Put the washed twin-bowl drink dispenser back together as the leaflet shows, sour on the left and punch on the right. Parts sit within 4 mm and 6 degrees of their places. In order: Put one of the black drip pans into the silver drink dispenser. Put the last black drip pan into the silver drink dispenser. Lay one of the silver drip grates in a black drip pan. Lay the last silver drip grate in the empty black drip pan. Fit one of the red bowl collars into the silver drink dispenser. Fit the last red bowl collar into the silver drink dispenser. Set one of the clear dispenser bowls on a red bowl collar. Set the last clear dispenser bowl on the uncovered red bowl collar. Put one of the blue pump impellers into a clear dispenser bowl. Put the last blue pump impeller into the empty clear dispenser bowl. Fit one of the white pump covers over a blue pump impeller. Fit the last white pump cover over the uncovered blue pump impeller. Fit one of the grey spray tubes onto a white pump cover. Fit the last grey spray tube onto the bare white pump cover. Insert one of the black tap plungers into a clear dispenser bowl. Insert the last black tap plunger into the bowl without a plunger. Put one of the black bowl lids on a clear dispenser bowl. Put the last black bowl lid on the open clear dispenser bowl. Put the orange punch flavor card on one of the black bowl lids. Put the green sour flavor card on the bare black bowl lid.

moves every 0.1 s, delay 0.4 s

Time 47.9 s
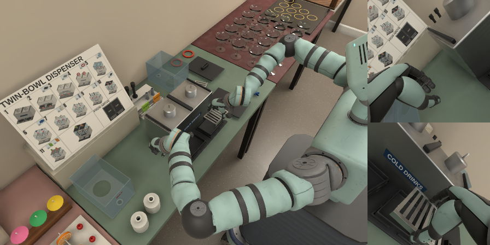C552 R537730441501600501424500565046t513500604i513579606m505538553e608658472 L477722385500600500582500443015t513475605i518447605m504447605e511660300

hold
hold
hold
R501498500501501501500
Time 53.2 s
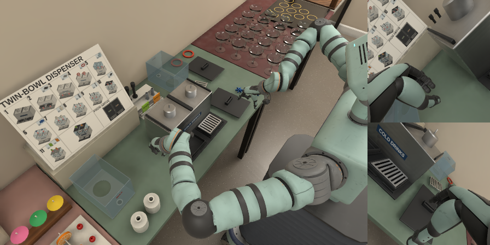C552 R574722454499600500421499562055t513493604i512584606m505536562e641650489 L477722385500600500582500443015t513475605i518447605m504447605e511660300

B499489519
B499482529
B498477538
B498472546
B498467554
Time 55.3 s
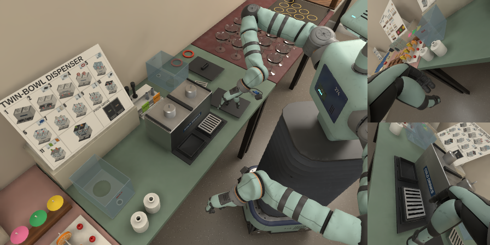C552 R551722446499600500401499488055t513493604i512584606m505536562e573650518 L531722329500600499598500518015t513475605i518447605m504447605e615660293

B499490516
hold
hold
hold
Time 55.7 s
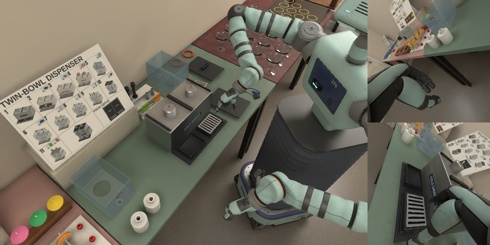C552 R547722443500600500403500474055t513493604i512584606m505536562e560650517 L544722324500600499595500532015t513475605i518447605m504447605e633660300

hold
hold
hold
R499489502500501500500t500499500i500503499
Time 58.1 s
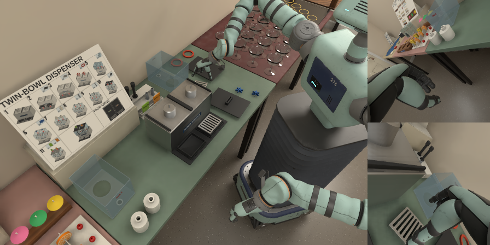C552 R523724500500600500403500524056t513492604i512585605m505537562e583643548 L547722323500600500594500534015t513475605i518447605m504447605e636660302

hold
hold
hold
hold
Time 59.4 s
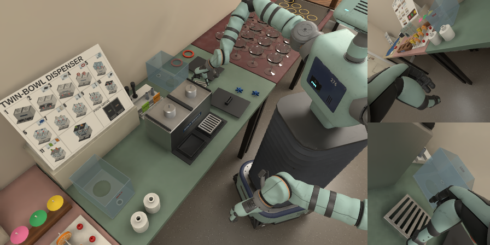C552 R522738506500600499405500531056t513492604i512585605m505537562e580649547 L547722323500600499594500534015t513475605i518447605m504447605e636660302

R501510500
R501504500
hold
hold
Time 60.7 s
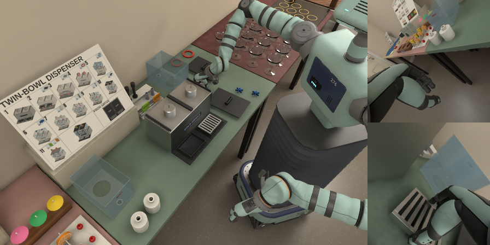C552 R522748506500600500405499531050t513496604i513580606m505537562e577655545 L547722323500600499594500534015t513475605i518447605m504447605e636660302

Rt501510501
Rm500500497
hold
hold
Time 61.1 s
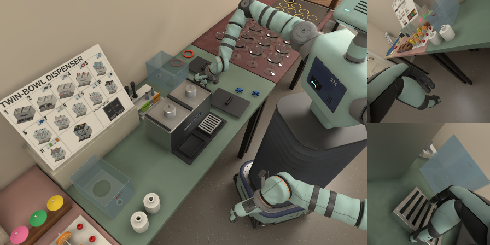C552 R522748506500600500405500531046t513500605i512580606m505537559e577655545 L547722323500600499594500534015t513475605i518447605m504447605e636660302

Ri501490501m500500498
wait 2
R501497500m500501498
R501490500
R501480500
R502467501e508481505
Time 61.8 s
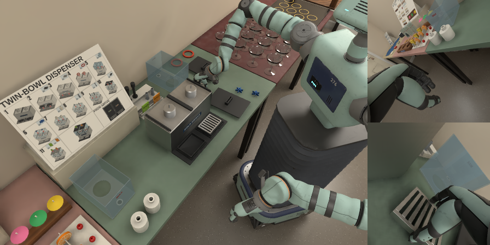C552 R522748506500600500405500531046t513499605i513579607m505537555e577655545 L547722323500600499594500534015t513475605i518447605m504447605e636660302

R503456502e512475507 Le499500500
R504450500500501500500
R503447497500502500500
R501447491500503500500
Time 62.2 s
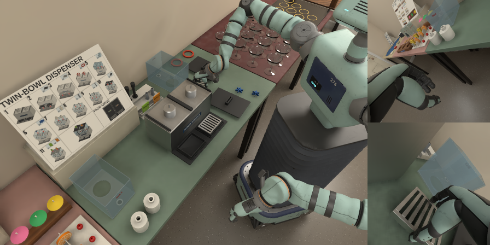C552 R522744506500600500405500531046t513500605i513579606m505538553e578653546 L547722323500600499594500534015t513475605i518447605m504447605e636660302

R500451483500503499500
R498455475500503499500
R496459467500503500500
R493465461500503500500e475489478
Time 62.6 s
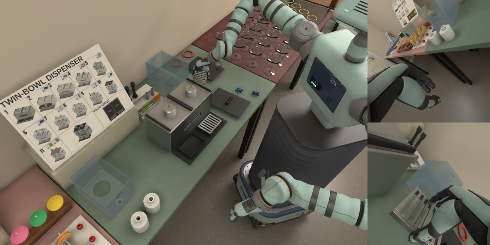C552 R523724506499600500405499533046t513500605i513579606m505538553e585642550 L547722323500600499594500534015t513475605i518447605m504447605e636660302

R491469457500504500500
R490473454500504500500
R489478452500503500500
R488482451500503500500
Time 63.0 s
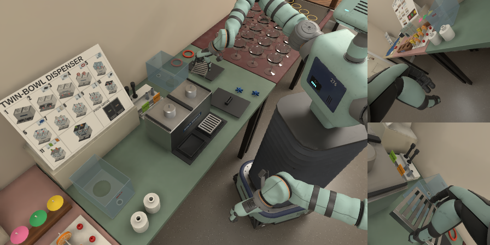C552 R522704495500600500407500537046t513500605i513579606m505538553e583637547 L547722323500600499594500534015t513475605i518447605m504447605e636660302

R489485450500504500500
R491490449500504501500
R493496448500504501500
R496503449500504500500
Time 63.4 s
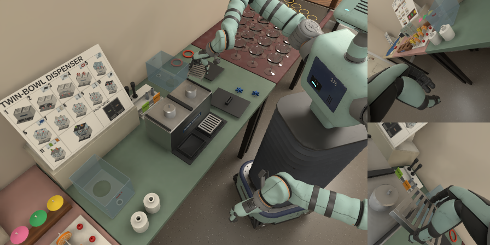C552 R517693475500600500409500542046t513500605i513579606m505538553e570633532 L547722323500600499594500534015t513475605i518447605m504447605e636660302

R500509450499503501500
R505516452499503501500
R509523455499504500500
R509527458499504501500
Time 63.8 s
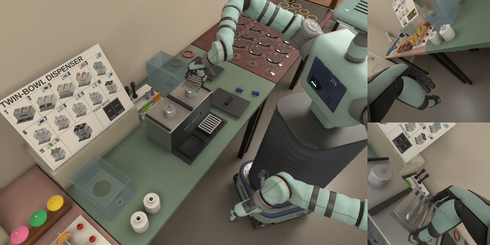C552 R512689452500600501412500548046t513500605i513579606m505538553e559630510 L547722323500600499594500534015t513475605i518447605m504447605e636660302

R509530459499503501500
R506531461500503500500
R503530464499503500500
R499528474
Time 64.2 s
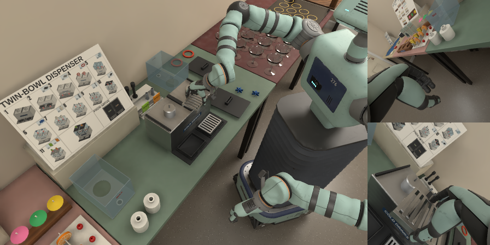C552 R513696430501600501415500553046t513500605i513579606m505538553e554633487 L547722323500600500594500534015t513475605i518447605m504447605e636660302

R496525485499501501500
R495527496500502501500
R494531505
R492537509499501500500
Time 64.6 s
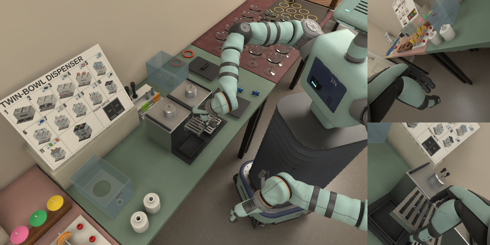C552 R516710412501600501418500558046t513500605i513579606m505538553e555643467 L547722323500600500594500534015t513475605i518447605m504447605e636660302

R491539510499502500500
R494532509
R496521507
R499510504
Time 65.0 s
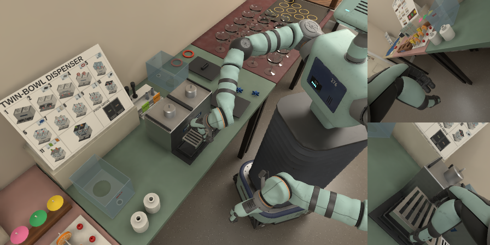C552 R513723408500600501420500560046t513500605i513579606m505538553e556654460 L547722323500600500594500534015t513475605i518447605m504447605e636660302

hold
hold
hold
hold
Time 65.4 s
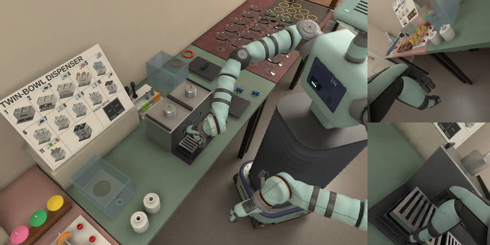C552 R510738411501600501421500561046t513500605i513579606m505538553e557664460 L547722323500600500594500534015t513475605i518447605m504447605e636660302

hold
R501498503500501500500
hold
hold
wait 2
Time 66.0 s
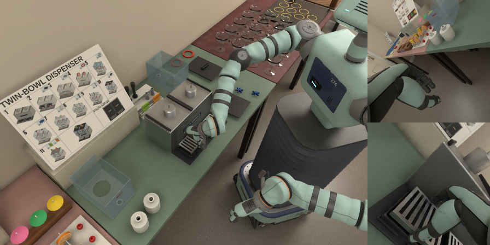C552 R510739411500600500421500561046t513500605i513579606m505538553e557665460 L547722323500600500594500534015t513475605i518447605m504447605e636660302

R501499500499500499500
R500500500
R500501501
R501502502
R501502502
R501502501
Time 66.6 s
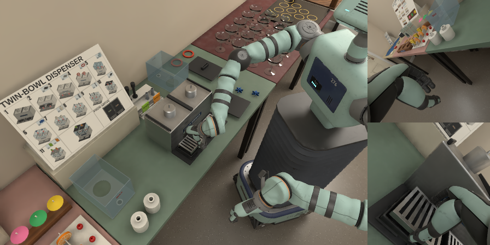C552 R510739411501600500421501562046t513500605i513579606m505538553e557665460 L547722323500600500594500534015t513475605i518447605m504447605e636660302

R501502501
R501501502
hold
hold
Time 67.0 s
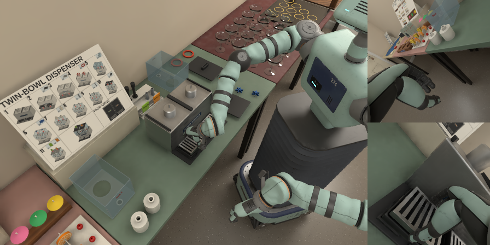C552 R510741411502600500421501562046t513500605i513579606m505538553e557666459 L547722323500600500594500534015t513475605i518447605m504447605e636660302

Rt500507500i500492501
Rt500502500i500497500
Rt500499500i500501500
Ri500502500
Rt500499501i500502500
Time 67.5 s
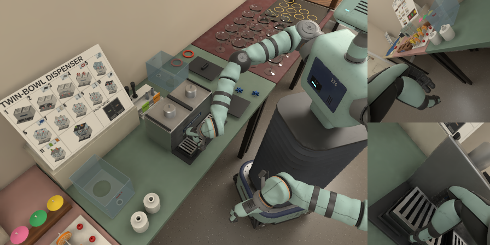C552 R510742411501600500421501562047t513499605i513579606m505538553e558667459 L547722323500600500594500534015t513475605i518447605m504447605e636660302

Rt500498501i500502500
Rt500498500i500502500
Ri500502500
hold
hold
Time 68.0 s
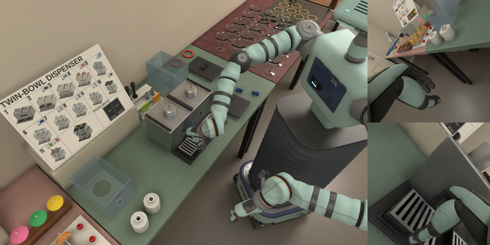C552 R510742411501600500421501562050t513497605i513581606m505538553e558667459 L547722323500600500594500534015t513475605i518447605m504447605e636660302

Rt500498500m500500501
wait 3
R501498501
R501492501
R502485501
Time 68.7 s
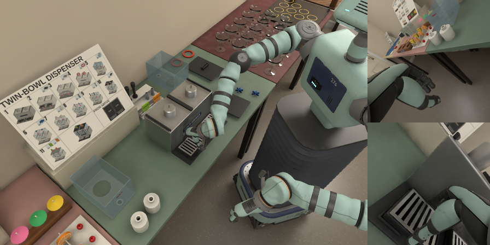C552 R510742411501600500421501562053t513494605i513582606m505538554e557667459 L547722323500600500594500534015t513475605i518447605m504447605e636660302

R503479499t500499500i500503499m500499503
R504474496t500498500m500499506
R505466493i500504499m500499506
R506460492m500500505
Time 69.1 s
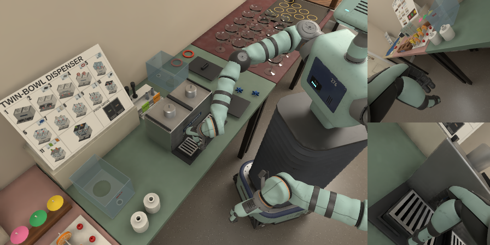C552 R510740411501600500421501562053t513494605i513582606m505538554e557666459 L547722323500600500594500534015t513475605i518447605m504447605e636660302

R507457493t500499500
R507458496
R505466501i500501500m500500501
R504475504
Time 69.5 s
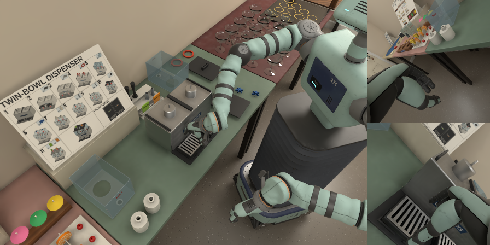C552 R511727409501600500421501562055t513492604i513584605m505536560e556659460 L547722323500600500594500534015t513475605i518447605m504447605e636660302

R502486504e501490501
hold
hold
hold
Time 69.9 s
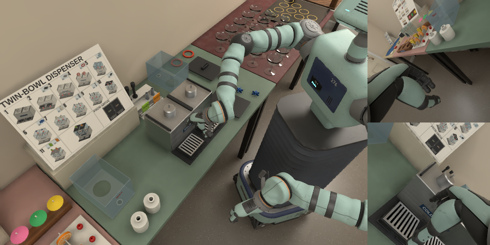C552 R513711407501600500421501561057t513492604i513586605m505536562e556648461 L547722323500600500594500534015t513475605i518447605m504447605e636660302

hold
Ri501502500m500500504
Rt500499500i503502500m499504519
Rt500498499i506503499m499523536
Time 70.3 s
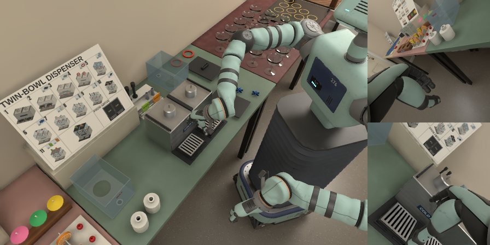C552 R513710407501600500421501562057t513492604i513586605m505536562e556645462 L547722323500600500594500534015t513475605i518447605m504447605e636660302

Ri506502500m500544537
Ri503502500m501544523
Ri502502499m501532506
Rm501516499
Rm500507499
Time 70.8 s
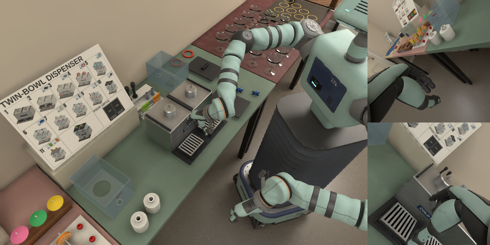C552 R514710407501600500421501562061t513491604i516587605m504541583e556645462 L547722323500600500594500534015t513475605i518447605m504447605e636660302

Rm500503500
Rt500499500
hold
hold
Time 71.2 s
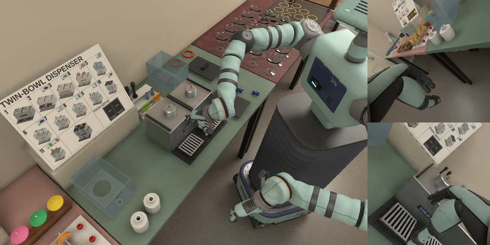C552 R514710407501600500421501562081t513490603i520586605m505587605e556645462 L547722323500600500594500534015t513475605i518447605m504447605e636660302

R500489506t500502500i500502499m500498500
R498480513
R497477521t500501500
R497477529
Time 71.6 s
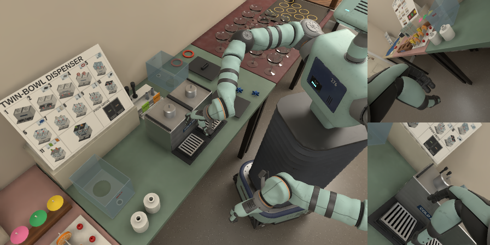C552 R514710407501600500421501562081t513489603i520586605m505590605e556645462 L547722323500600500594500534015t513475605i518447605m504447605e636660302

R496481540
R496486548
R496490552500501500500
R496493553500502500500
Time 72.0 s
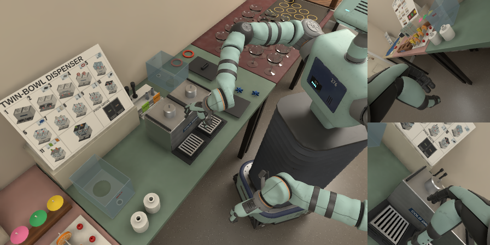C552 R512702414501600499421501562081t513491603i520584606m505588605e555640467 L547722323500600500594500534015t513475605i518447605m504447605e636660302

R497496553501503499500
R497497553501504499500
R496497553500504500500
R496497553500504500500
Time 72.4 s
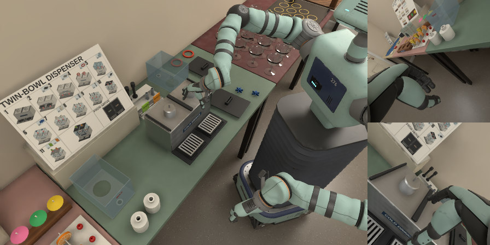C552 R510697435500600499422501562081t513491603i520584606m505588605e554634486 L547722323500600500594500534015t513475605i518447605m504447605e636660302

R496497554501505500500
R496498554501505500500
R497499553500505500500
R497501552500505500500
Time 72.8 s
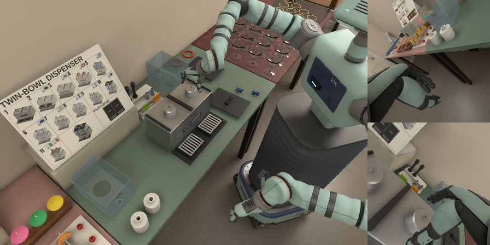C552 R508696458501600499425501566081t513491603i520584606m505588605e557632506 L547722323500600500594500534015t513475605i518447605m504447605e636660302

R498504552501505500500
R498506552501504501500
R499509551500504501500
R500512550500504500500
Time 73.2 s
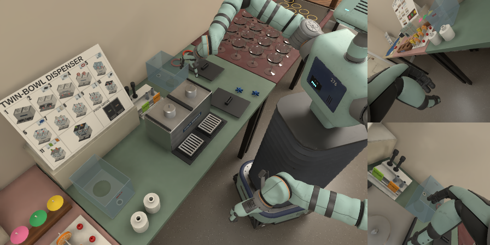C552 R506696482501600499430501572081t513491603i520584606m505588605e564632523 L547722323500600500594500534015t513475605i518447605m504447605e636660302

R501516550501504500500
R502519549501504500500
R502521547
R503522545500502501500
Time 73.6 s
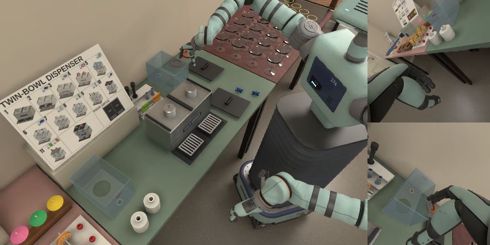C552 R505700504500600499435501576081t513491603i520585606m505588605e572635536 L547722323500600500594500534015t513475605i518447605m504447605e636660302

R503524545
R504525545
R504526544
R504526544
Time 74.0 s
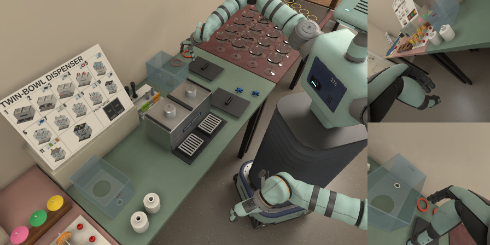C552 R505709526501600500439501579081t513491603i520585606m505588605e579639544 L547722323500600500594500534015t513475605i518447605m504447605e636660302

R504526544
R503525545
R503523545
R503522545
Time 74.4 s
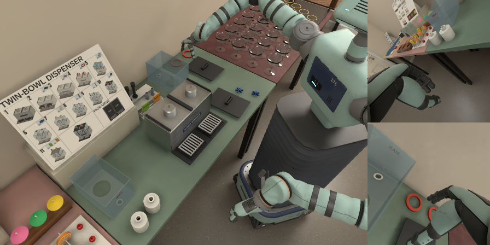C552 R507721546500600499440501580081t513491603i520585606m505588605e584642549 L547722323500600499594500534015t513475605i518447605m504447605e636660302

R502519544e493514497
R501515541e492514495
R500509531
R501505521
